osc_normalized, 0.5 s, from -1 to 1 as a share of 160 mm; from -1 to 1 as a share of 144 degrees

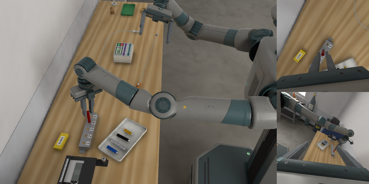R 594 -154 319, -1 92 -39, 93 15 33, 128. L 844 190 94, 8 -1 -100, -69 -72 -5, 22. Camera 476 1002 1007, 12 -73 -67, -98 -18 1

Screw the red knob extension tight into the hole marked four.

[0.000, 0.000, 0.000, 0.000, 0.000, 0.000, -1.00, 0.001, 0.003, -0.001, 0.009, -0.001, -0.146, 0.85]
